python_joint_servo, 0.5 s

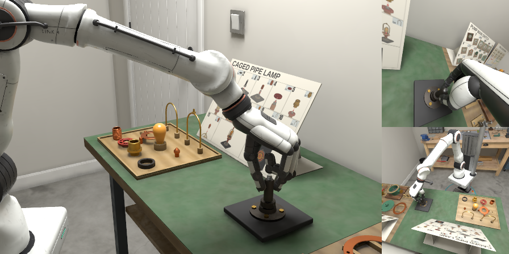R joints 0 12 100 -20 38 7, 701 -3 97, 0 1 -100, 98 -17 -1, 5, tips 18 47 177, 24 83 179, 9 63 99, -14 59 89, -31 58 80. Torso joints 364. Camera 477 -853 554, 5 94 -35, 100 -6 -1
arm.servo_j([0.006, 0.203, 1.742, -0.349, 0.660, 0.121])
arm.gripper.move(0.005)
arm.move_thumb(0.018, 0.047, 0.177)
arm.move_index(0.024, 0.083, 0.179)
arm.move_middle(0.009, 0.063, 0.099)
arm.move_ring(-0.014, 0.059, 0.089)
arm.move_little(-0.031, 0.058, 0.080)
torso.move(0.364)

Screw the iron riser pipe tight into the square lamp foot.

arm.servo_j([0.005, 0.204, 1.740, -0.351, 0.664, 0.122])
arm.gripper.move(0.012)
arm.move_thumb(0.015, 0.043, 0.176)
arm.move_index(0.027, 0.087, 0.178)
arm.move_little(-0.030, 0.058, 0.080)
